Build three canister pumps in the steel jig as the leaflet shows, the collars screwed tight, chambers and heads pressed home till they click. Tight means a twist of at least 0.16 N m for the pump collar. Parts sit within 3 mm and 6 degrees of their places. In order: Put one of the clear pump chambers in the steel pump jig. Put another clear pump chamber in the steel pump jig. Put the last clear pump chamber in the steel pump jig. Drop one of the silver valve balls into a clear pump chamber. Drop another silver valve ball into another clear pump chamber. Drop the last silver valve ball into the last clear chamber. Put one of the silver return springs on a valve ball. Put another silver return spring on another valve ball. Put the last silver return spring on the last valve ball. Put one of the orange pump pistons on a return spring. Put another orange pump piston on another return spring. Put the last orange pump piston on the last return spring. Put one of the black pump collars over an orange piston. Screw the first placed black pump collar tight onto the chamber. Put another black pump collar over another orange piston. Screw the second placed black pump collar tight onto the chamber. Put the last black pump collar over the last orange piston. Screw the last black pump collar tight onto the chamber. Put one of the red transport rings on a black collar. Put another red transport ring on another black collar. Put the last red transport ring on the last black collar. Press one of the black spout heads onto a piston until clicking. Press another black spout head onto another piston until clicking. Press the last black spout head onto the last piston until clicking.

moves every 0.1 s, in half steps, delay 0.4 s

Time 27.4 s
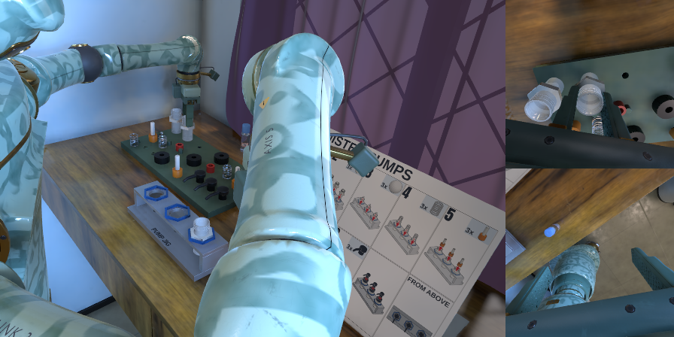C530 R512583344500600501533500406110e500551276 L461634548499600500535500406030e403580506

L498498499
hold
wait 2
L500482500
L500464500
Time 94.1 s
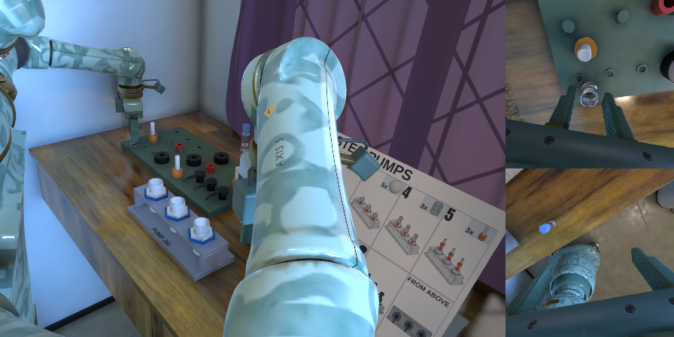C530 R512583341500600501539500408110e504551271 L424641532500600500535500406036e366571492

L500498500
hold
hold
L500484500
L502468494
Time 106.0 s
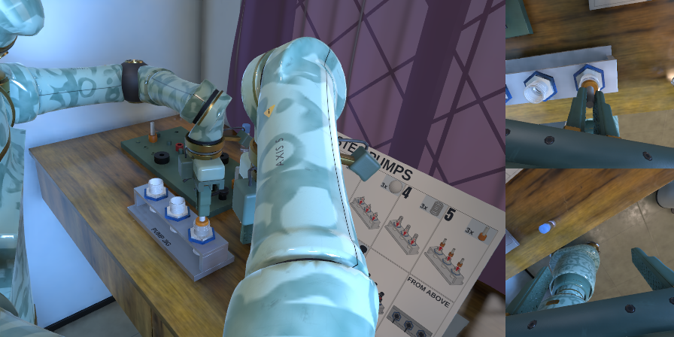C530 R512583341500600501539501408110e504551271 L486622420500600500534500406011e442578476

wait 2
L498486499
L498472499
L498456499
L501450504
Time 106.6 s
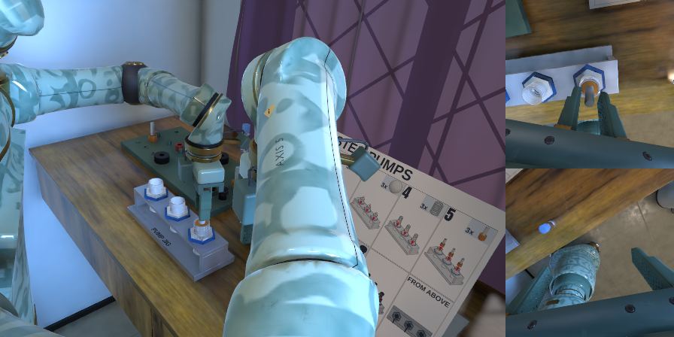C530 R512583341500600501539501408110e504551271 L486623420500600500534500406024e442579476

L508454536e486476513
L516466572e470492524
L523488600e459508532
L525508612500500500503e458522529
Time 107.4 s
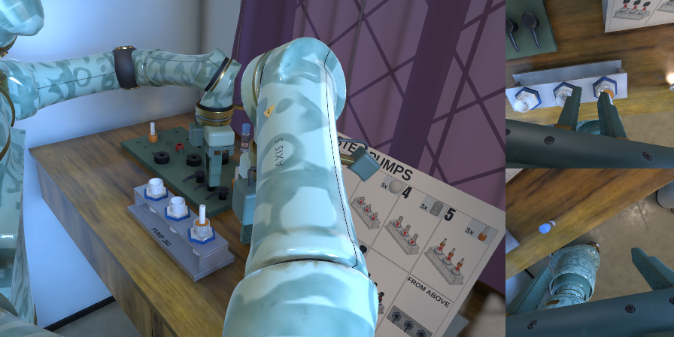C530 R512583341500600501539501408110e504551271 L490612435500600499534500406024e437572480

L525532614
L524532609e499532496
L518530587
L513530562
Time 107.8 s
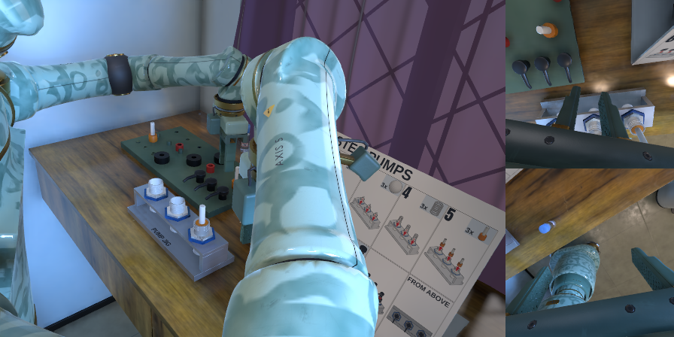C530 R512583341500600501539501408110e504551271 L497618462499600499534499406027e430579484

L510526536
L505522518
L502512507
L499504502501498498500
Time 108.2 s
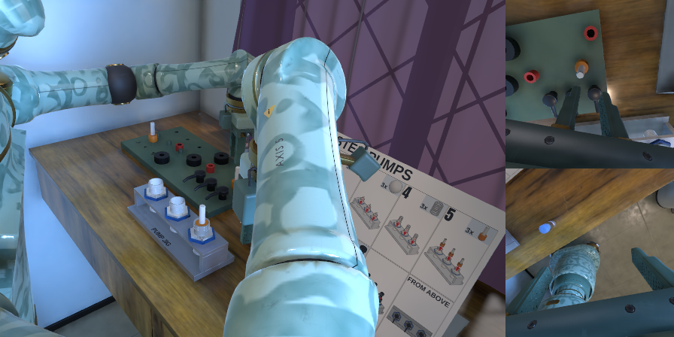C530 R512583341500600501539501408110e504551271 L501625481499600499534499406027e431584483

L500500500
hold
hold
L501504498
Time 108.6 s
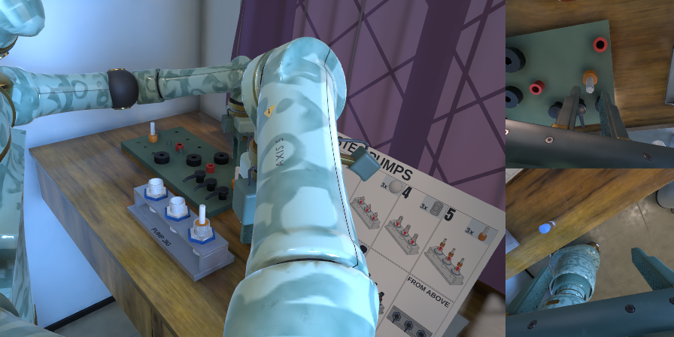C530 R512583341500600501539501408110e504551271 L502628483499600499534500406027e431586483

L501514498
L499532498
L498546499
L498540499
L500522500
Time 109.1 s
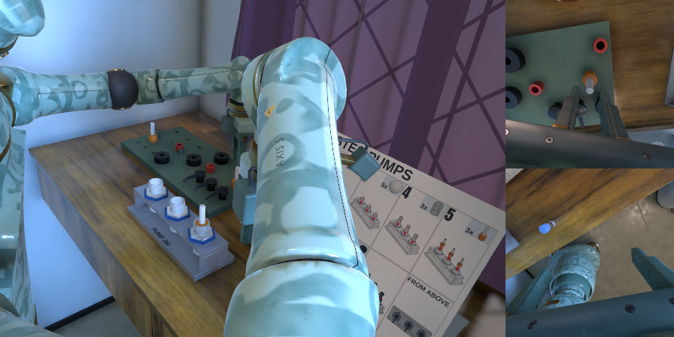C530 R512583341500600501539501408110e504551271 L502628483500600500535500406027e431586483

L500506500
hold
hold
L498500499501500498473
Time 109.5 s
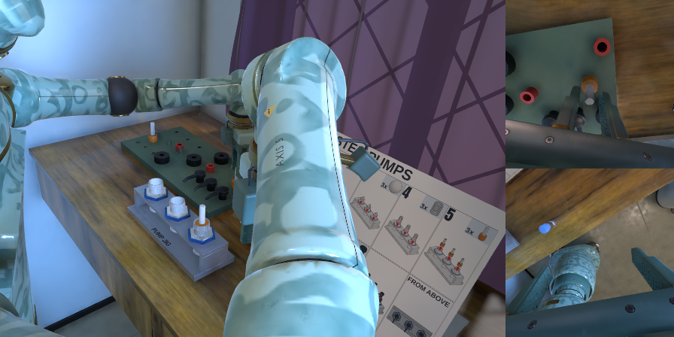C530 R512583341500600501539500408110e504551271 L502636483500600499535500406027e430590482

hold
hold
L500498500
hold
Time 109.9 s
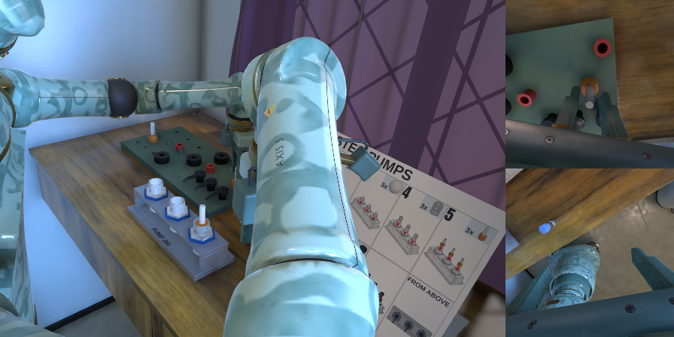C530 R512583341500600501539501408110e504551271 L502637483500600500535500406027e430591482

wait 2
L499484498
L499466498
L498448499
L497438497
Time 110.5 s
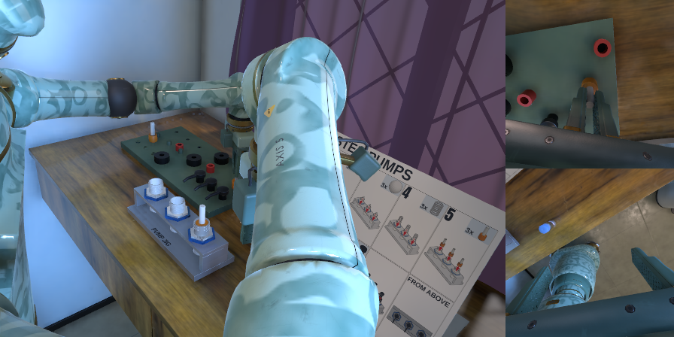C530 R512583341500600501539501408110e504551271 L502637483501600500535500406010e430591482

L483434474
L464436444501502502500
L447446420
L438458405
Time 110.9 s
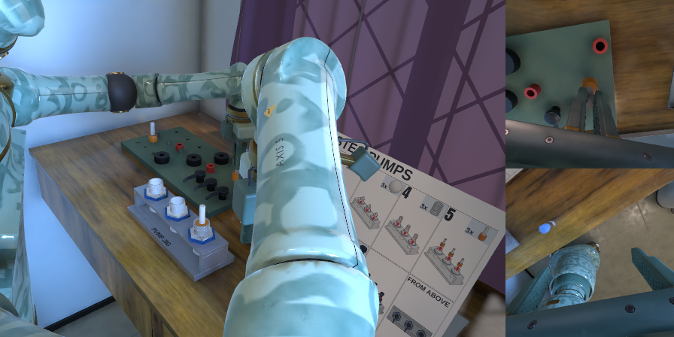C530 R512583341500600501539501408110e504551271 L502628483501600500535499406010e430586483

L434468397
L433474395e483476509
L431478394e490480505
L432484397
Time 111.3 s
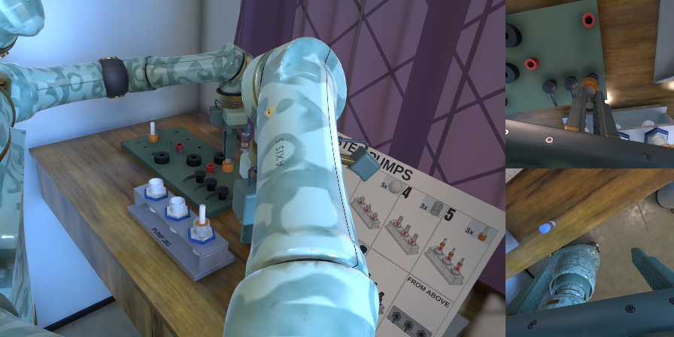C530 R512583341500600501539501408110e504551271 L494618471501600501534501406010e426580486

L438500405
L448516420
L469520451
L487516481
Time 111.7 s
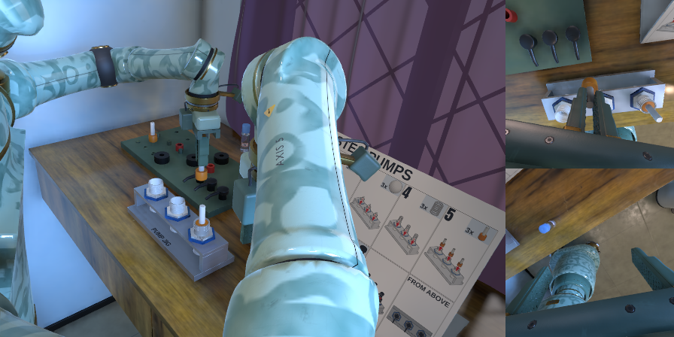C530 R512583341500600501539501408110e504551271 L480613450501600501534501406010e422575489

hold
hold
hold
L501500498
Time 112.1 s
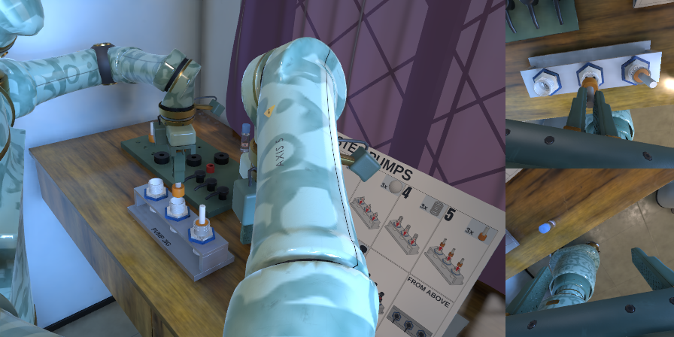C530 R512583340500600501539501408110e504551271 L471615437500600501534501406010e423573489

L501502498
L501506498
L498508499
L498510499
L498510499
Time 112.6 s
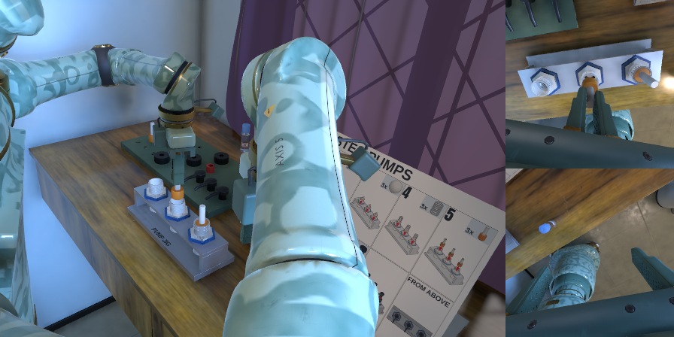C530 R512583341500600501539501408110e504551271 L471616437500600500534500406010e423574489

L500510500
L500510500
L498510499
L499512498
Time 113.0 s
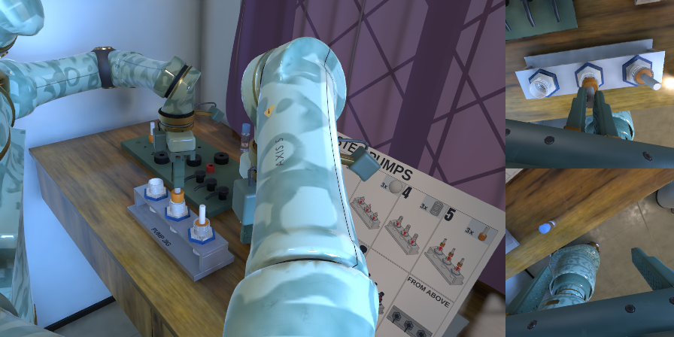C530 R512583341500600501539501408110e504551271 L471618437500600500534500406010e423575489

L500512500
L500512500
L500510500e498518499
L498508499500502500514e498516499
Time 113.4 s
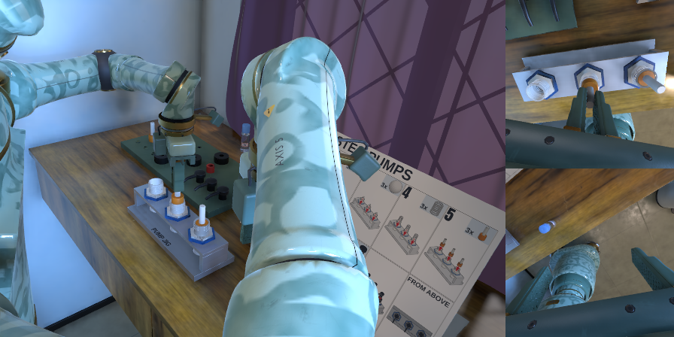C530 R512583341500600501539501408110e504551271 L471620437500600500534500406010e423577489

hold
hold
hold
L500500500
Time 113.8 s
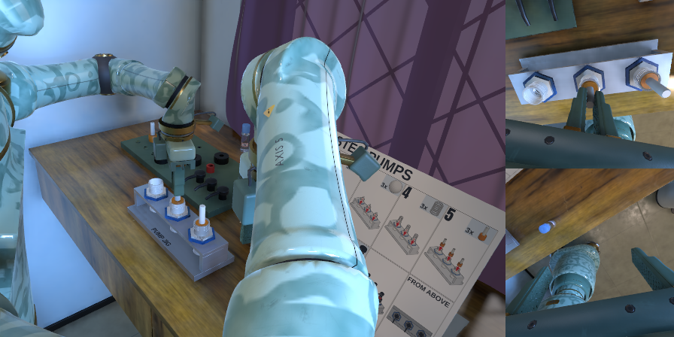C530 R512583341500600501539501408110e504551271 L471623437500600500534500406015e422579488

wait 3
L498486499
L498472499
L500456500
L498448506
L485450535
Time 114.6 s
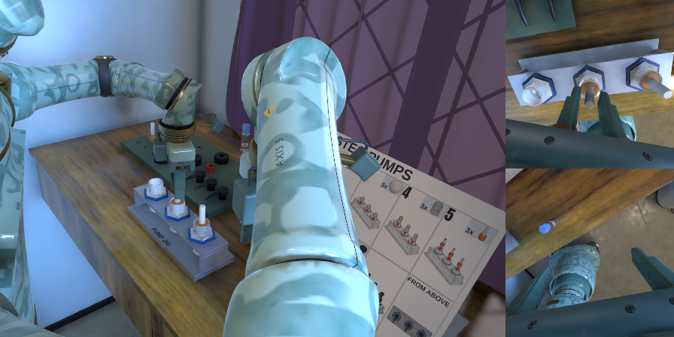C530 R512583341500600501539501408110e504551271 L471623437500600500533500406024e422581488

L473460569
L462482599498498499500
L458502613e399516524
L456514621
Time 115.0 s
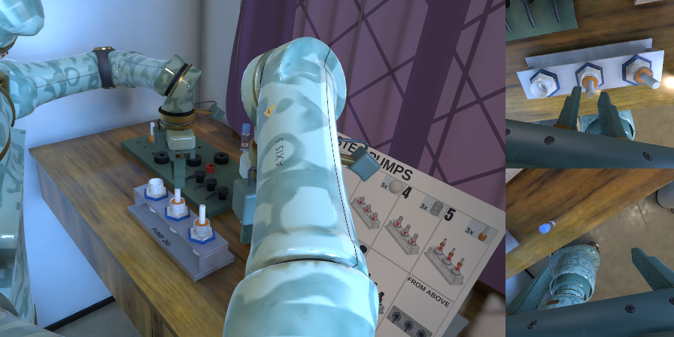C530 R512583341500600501539501408110e504551271 L471615437500600500533500406024e423574489

L456518621
L454518620
L454518620
L456520621
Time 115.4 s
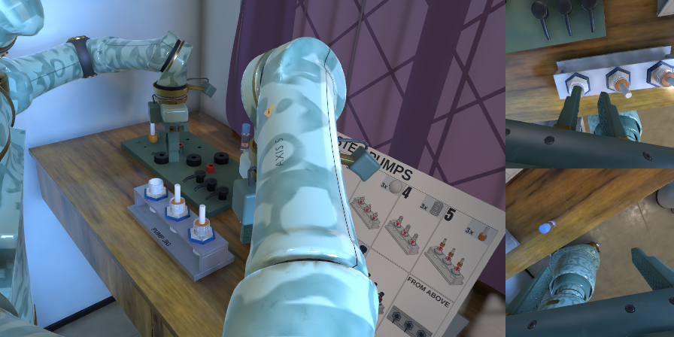C530 R512583341500600501539501408110e504551271 L465611456501600499534499406024e406573494

L456520621
L456520621
L456518621
L456518622
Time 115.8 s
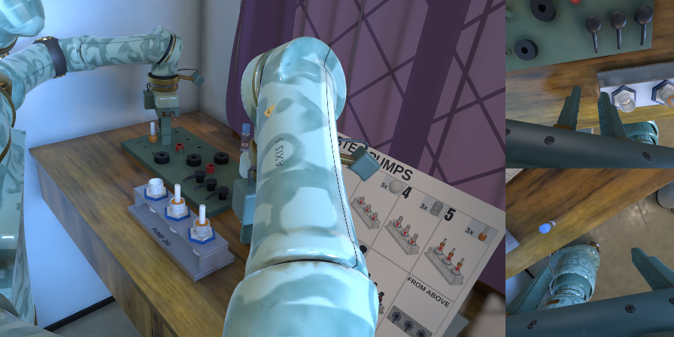C530 R512583341500600501539501408110e504551271 L456615481500600499534499406024e387574496

L456518621
L457518619
L458520613
L467522592
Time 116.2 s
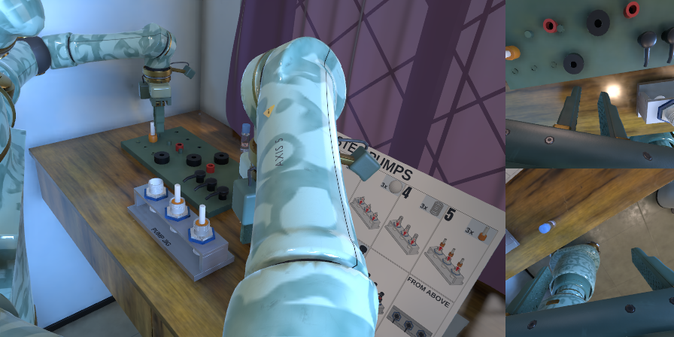C530 R512583341500600501539501408110e504551271 L448619506500600499534499406024e377574495

L478522569
L485522544504498501500
L493522523
L498514508
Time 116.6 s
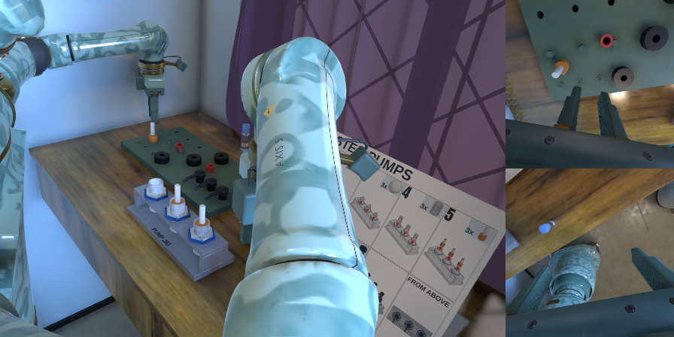C530 R512583341500600501539501408110e504551271 L439623530500600498534499406024e377574495

hold
hold
hold
L502506501
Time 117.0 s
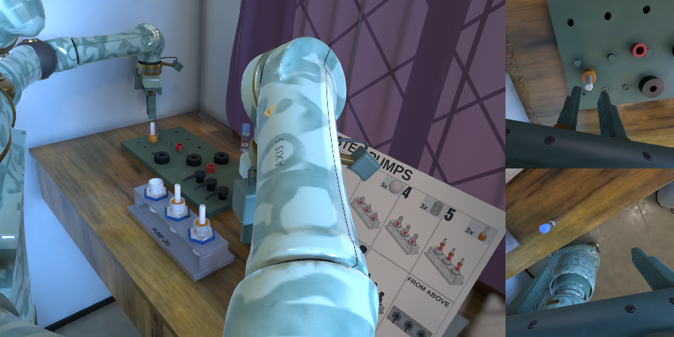C530 R512583341500600501539501408110e504551271 L436627541500600499535499406024e380576495

L504516501501500498500
L502534499
L501546498
L500540500
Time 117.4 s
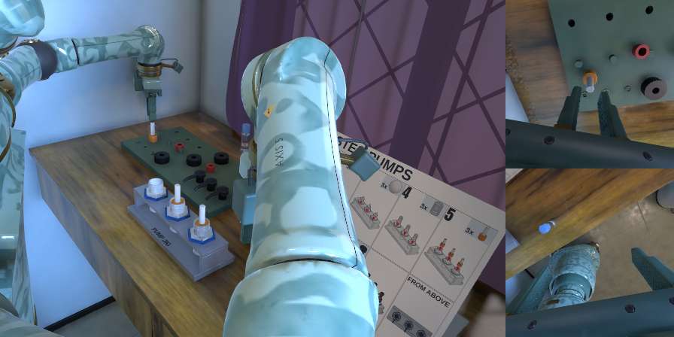C530 R512583341500600501539501408110e504551271 L436628541500600500535500406024e380577495

L500522500
hold
hold
hold
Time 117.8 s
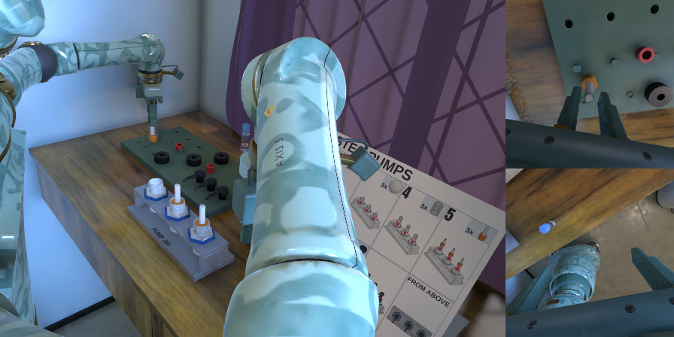C530 R512583341500600501539501408110e504551271 L436634541500600500535500406024e380578495

L500500500500500500476
hold
hold
hold
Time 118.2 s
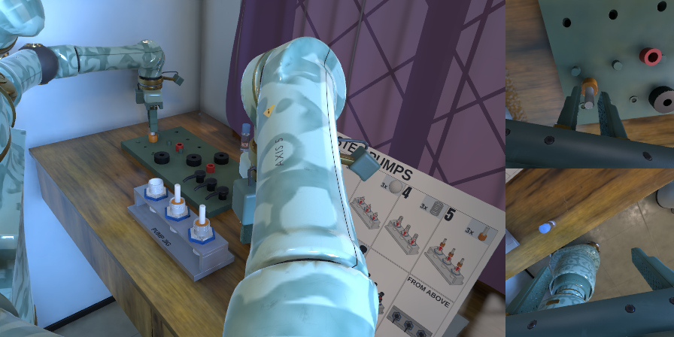C530 R512583341500600501539501408110e504551271 L436637541500600500535500406024e380579495

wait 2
L498488499
L498476499
L500464500
L502456494
L509448463
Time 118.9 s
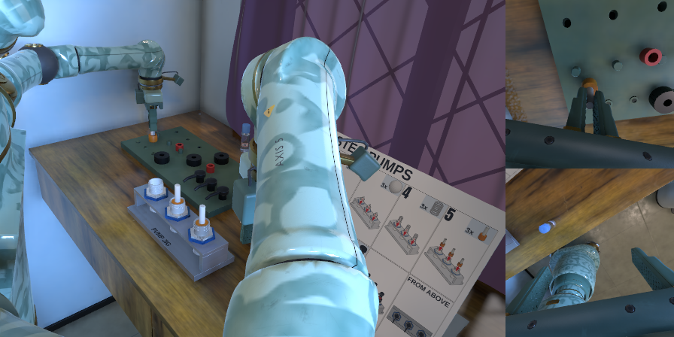C530 R512583341500600501539500408110e504551271 L436637541500600500535500406010e380579495

L516442425
L525452393
L530464377
L532472370
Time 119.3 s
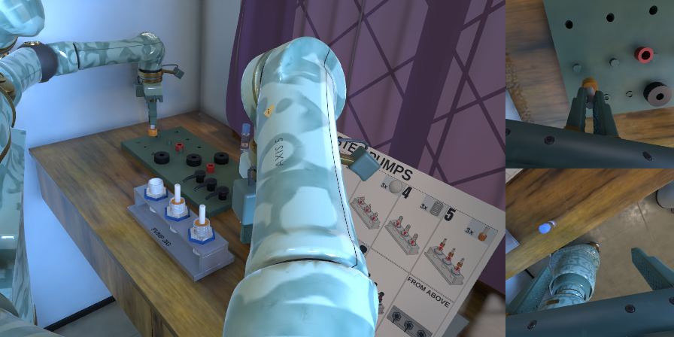C530 R512583341500600501539500408110e504551271 L437631541501600500535500406010e380577495

L531474367
L531474367496502501500
L533474368
L532474370
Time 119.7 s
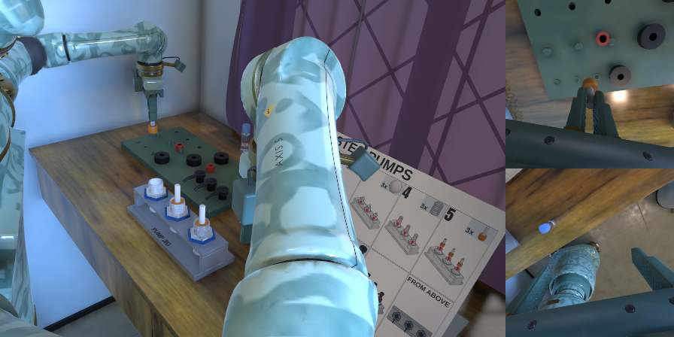C530 R512583340500600501539500408110e504551271 L441621522501600502535501406010e374573494

L533476368e556502508
L533480368
L533486368
L529504379
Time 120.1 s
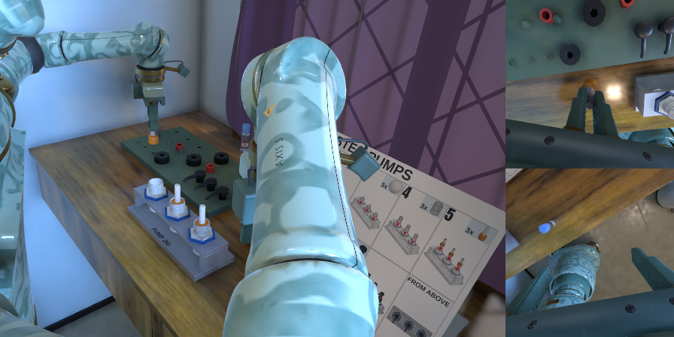C530 R512583341500600501539500408110e504551271 L447616495501600501534500406010e376573495

L524518397
L514522437
L505516474
L499508496
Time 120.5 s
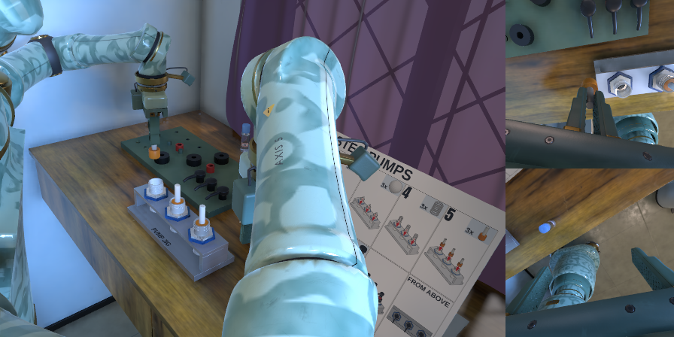C530 R512583340500600501539500408110e504551271 L453612468500600501534500406010e389574496

L498502499500500500500
L500500500
hold
hold
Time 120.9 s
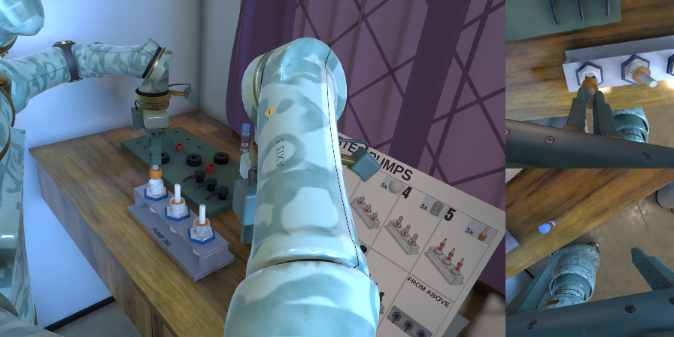C530 R512583341500600501539500408110e504551271 L457615454500600500534500406010e399576495

hold
L498500499
L498504499
L498508499
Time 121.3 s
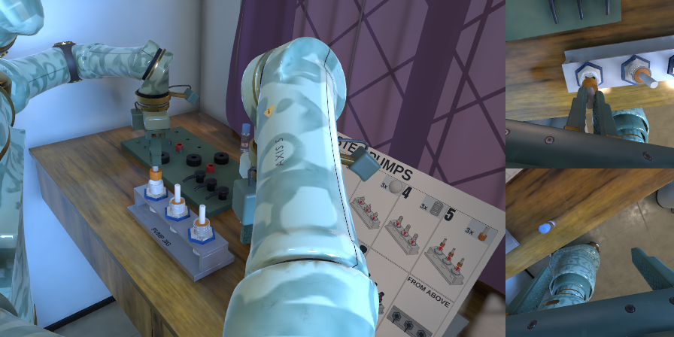C530 R512583341500600501539501408110e504551271 L457616454500600500534500406010e399576495

L500510500
L500510500
L498510499
L498510499
L498510499
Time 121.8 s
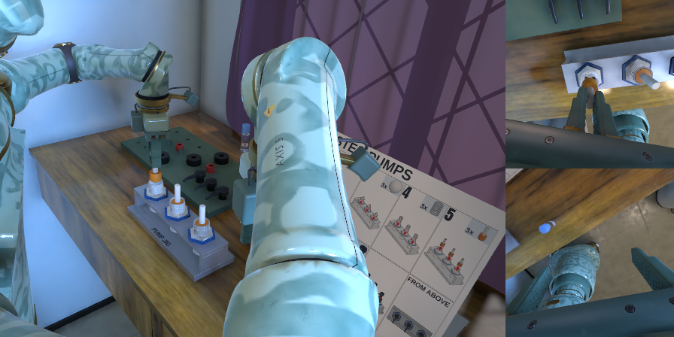C530 R512583341500600501539501408110e504551271 L457617454500600500534500406010e399577495

L499512498
L500512500
L500510500
L498510499
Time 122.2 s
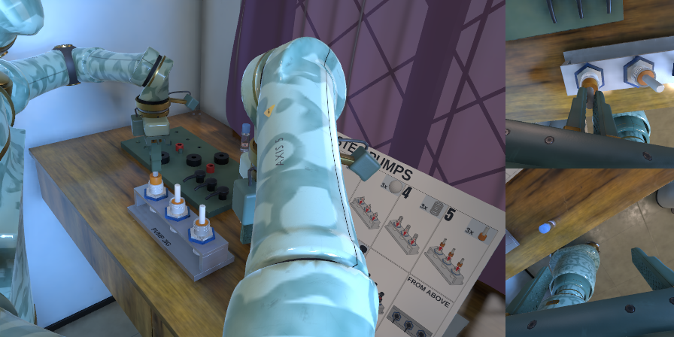C530 R512583341500600501539501408110e504551271 L456620454500600500534500406010e399578495

L498510499500500500514
L498506499
L500502500
hold
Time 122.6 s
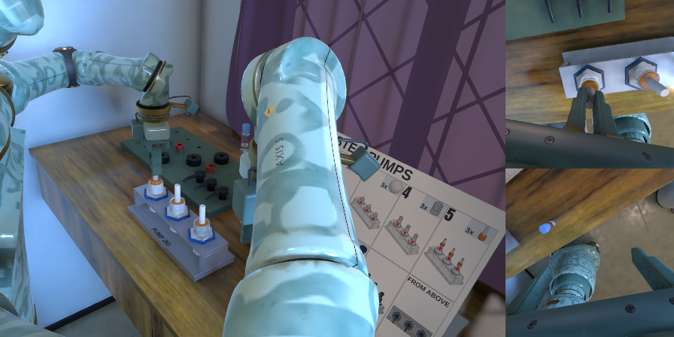C530 R512583341500600501539501408110e504551271 L457622454500600500534500406010e398579495

hold
L498486499
L498472499
L498456499
L498450506
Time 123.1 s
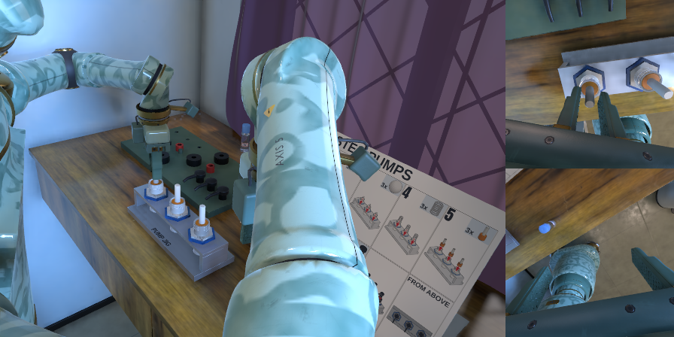C530 R512583341500600501539501408110e504551271 L456623454500600500534500406024e398580495

L494458542
L488476582
L482504609
L478524623500500500530
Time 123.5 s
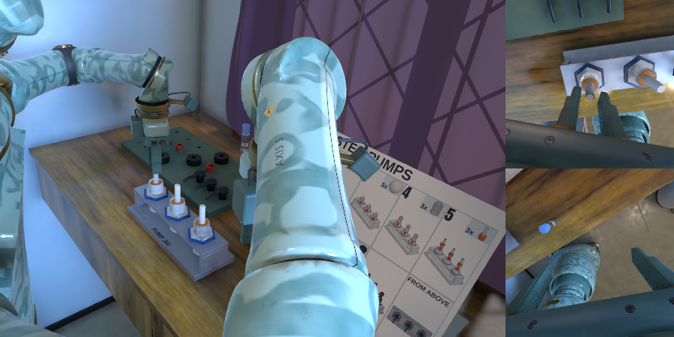C530 R512583341500600501539500408110e504551271 L456618454500600500534500406024e399577495

L478538625
L480544625
L480550623
L481554620
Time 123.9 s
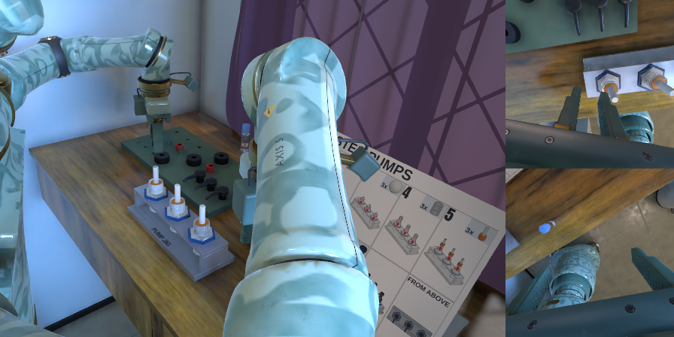C530 R512583341500600501539501408110e504551271 L454614472500600499534499406029e386575496

L483564606
L486568583
L492560548
L497542518
